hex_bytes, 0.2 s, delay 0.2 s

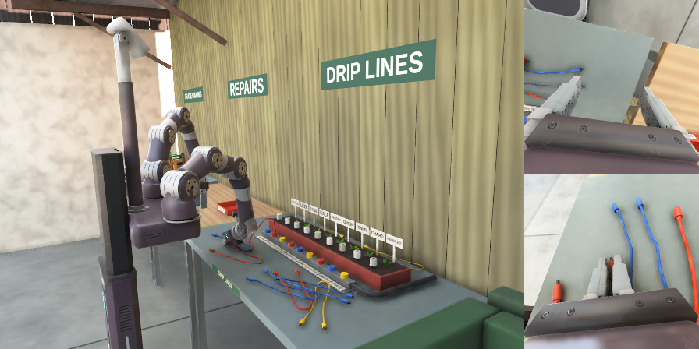R -189 617 1756, -49 55 67, 81 0 59, 11. L -336 481 1963, 0 100 0, -46 0 89, 94. Base. Camera 636, -1 17 99, 100 4 0

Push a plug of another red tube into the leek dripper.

8C982A69B82867A74FFFD8077FF7FD800800800000800800800
